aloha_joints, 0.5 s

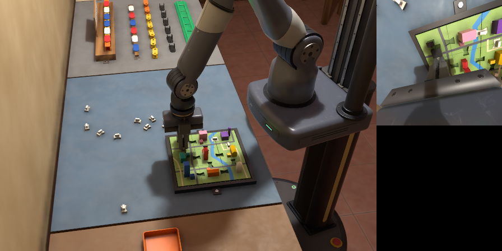R joints -3 44 107 1 28 105, 428 22 892, 0 1 -100, -98 21 0, 5. Torso joints 589. Base. Camera 753 916 1768, -27 -71 -64, -93 36 -1
[-0.054, 0.775, 1.868, 0.012, 0.496, 1.824, 0.04, 0.589, 0.000, 0.000, 0.000]

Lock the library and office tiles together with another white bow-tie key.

[-0.054, 0.801, 1.865, 0.012, 0.474, 1.824, 0.00, 0.589, 0.000, 0.000, 0.000]
